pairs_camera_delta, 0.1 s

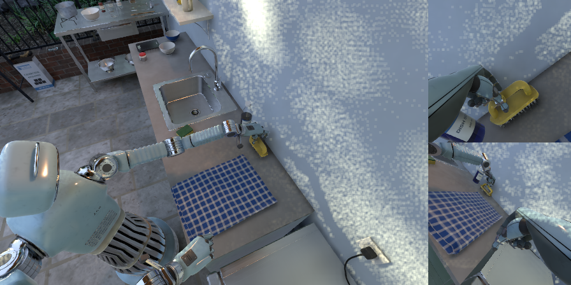R -44 385 709, 4 60 80, 73 -56 38, 8, tips 17 67 126, 17 112 127, 7 70 82, -9 63 72, -21 61 62. L 255 -16 1111, 15 55 82, -92 38 -9, 21, tips 17 -57 128, 16 -121 127, 7 -69 82, -9 -63 72, -20 -61 63. Camera 1885, -3 -60 -80

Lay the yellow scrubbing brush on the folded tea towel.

R: position x=+0 y=+0 z=+0 grip=-1 thumb thumb_x=-1 thumb_y=-1 thumb_z=+0 index index_x=+0 index_y=+0 index_z=+0 middle middle_x=+0 middle_y=-1 middle_z=+0 ring ring_x=+0 ring_y=+1 ring_z=-1 little little_x=+0 little_y=+0 little_z=+0 | L: position x=+0 y=+0 z=+0 grip=-8 thumb thumb_x=-1 thumb_y=-4 thumb_z=-1 index index_x=+0 index_y=+5 index_z=+0 middle middle_x=+0 middle_y=+0 middle_z=+0 ring ring_x=+0 ring_y=+0 ring_z=+0 little little_x=+1 little_y=+0 little_z=+0
